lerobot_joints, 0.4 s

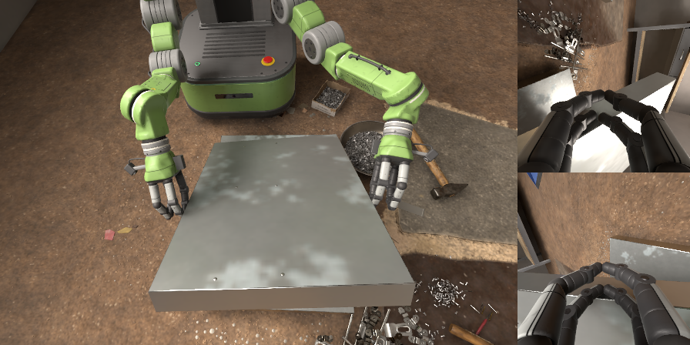R joints -9 21 31 69 155 94 -21, 734 -84 309, 67 16 -73, -74 2 -67, 0, tips 18 -8 146, 18 5 146, -18 6 146, -18 -7 147. L joints 31 8 56 43 67 -71 150, 721 398 335, 88 -21 -43, 42 -8 90, 0, tips 18 7 146, 18 -6 146, -18 -18 151, -18 0 145. Torso joints 11. Camera 994 170 951, -49 -8 -87, -3 100 -7
{"right_j1.pos": -8.7, "right_j2.pos": 20.6, "right_j3.pos": 31.4, "right_j4.pos": 69.4, "right_j5.pos": 155.3, "right_j6.pos": 93.6, "right_j7.pos": -21.1, "right_grip.pos": 0, "right_thumb_x.pos": 18.4, "right_thumb_y.pos": -8.0, "right_thumb_z.pos": 146.1, "right_index_x.pos": 18.4, "right_index_y.pos": 5.0, "right_index_z.pos": 146.0, "right_middle_x.pos": -18.4, "right_middle_y.pos": 6.0, "right_middle_z.pos": 146.3, "right_ring_x.pos": -18.4, "right_ring_y.pos": -6.8, "right_ring_z.pos": 147.0, "left_j1.pos": 31.1, "left_j2.pos": 7.7, "left_j3.pos": 56.3, "left_j4.pos": 42.7, "left_j5.pos": 66.6, "left_j6.pos": -71.2, "left_j7.pos": 150.4, "left_grip.pos": 0, "left_thumb_x.pos": 18.4, "left_thumb_y.pos": 6.8, "left_thumb_z.pos": 145.5, "left_index_x.pos": 18.4, "left_index_y.pos": -5.9, "left_index_z.pos": 145.9, "left_middle_x.pos": -18.4, "left_middle_y.pos": -18.3, "left_middle_z.pos": 150.9, "left_ring_x.pos": -18.4, "left_ring_y.pos": -0.4, "left_ring_z.pos": 144.7, "t1.pos": 10.8}

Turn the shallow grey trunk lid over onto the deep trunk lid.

{"right_j1.pos": -10.8, "right_j2.pos": 16.2, "right_j3.pos": 26.1, "right_j4.pos": 69.4, "right_j5.pos": 156.9, "right_j6.pos": 83.9, "right_j7.pos": -15.1, "right_grip.pos": 0, "right_thumb_x.pos": 18.4, "right_thumb_y.pos": -5.1, "right_thumb_z.pos": 145.2, "right_index_x.pos": 18.4, "right_index_y.pos": 2.1, "right_index_z.pos": 144.3, "right_middle_x.pos": -18.4, "right_middle_y.pos": 1.3, "right_middle_z.pos": 144.1, "right_ring_x.pos": -18.4, "right_ring_y.pos": -1.2, "right_ring_z.pos": 144.1, "left_j1.pos": 30.0, "left_j2.pos": 4.0, "left_j3.pos": 50.4, "left_j4.pos": 42.1, "left_j5.pos": 67.0, "left_j6.pos": -63.5, "left_j7.pos": 143.0, "left_grip.pos": 0, "left_thumb_x.pos": 18.4, "left_thumb_y.pos": 4.6, "left_thumb_z.pos": 144.3, "left_index_x.pos": 18.4, "left_index_y.pos": -2.4, "left_index_z.pos": 144.6, "left_middle_x.pos": -18.4, "left_middle_y.pos": 0.4, "left_middle_z.pos": 144.3, "left_ring_x.pos": -18.4, "left_ring_y.pos": 0.4, "left_ring_z.pos": 144.6, "t1.pos": 11.3}
